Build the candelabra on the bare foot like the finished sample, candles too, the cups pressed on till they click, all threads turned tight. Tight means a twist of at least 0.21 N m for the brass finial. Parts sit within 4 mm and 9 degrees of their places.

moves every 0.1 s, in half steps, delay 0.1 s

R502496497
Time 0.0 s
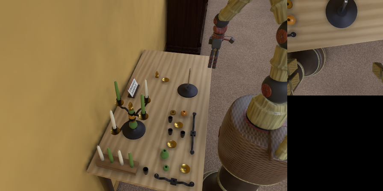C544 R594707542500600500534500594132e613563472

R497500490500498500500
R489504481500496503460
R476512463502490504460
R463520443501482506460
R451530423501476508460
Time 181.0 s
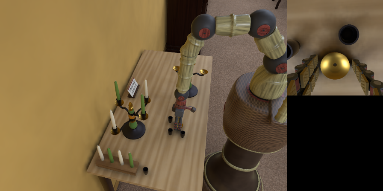C544 R538785478500600500527500596058e557613476

hold
hold
hold
R502496501500500500494
hold
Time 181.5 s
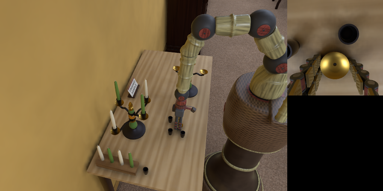C544 R538785478500600500527500596053e557613476

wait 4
R503496500
hold
hold
hold
R503484502
R503468505500502500500
R505446517500510500500
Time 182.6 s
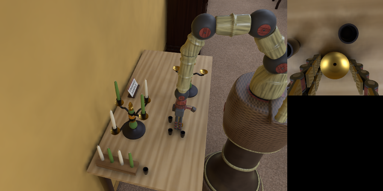C544 R538782478500600500527500596053e558610476

R505432529500518500500
R507428546500526500500
R510434559500534500500
R509440566500538500500
R508442567500540500500
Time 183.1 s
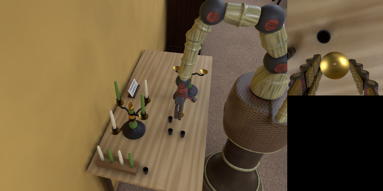C544 R540766490500600500550500586053e567596484

R508442567501542498500
R511442567501542498500
R510442569501540498500
R510444569500540500500
R510446569500540500500
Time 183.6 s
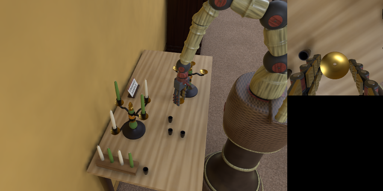C544 R541752507500600500578500562053e577585494

R510446569500540500500
R511454567501540498500
R509464566501540498500
R510480559501536498500
R508492552501530498500
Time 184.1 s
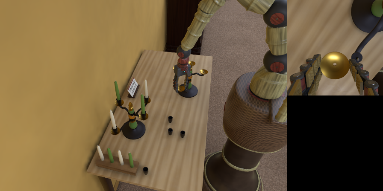C544 R543742524500600499595500531053e585579501

R506500538500522500500
R504502521502514501500
R504500508502506501500
hold
hold
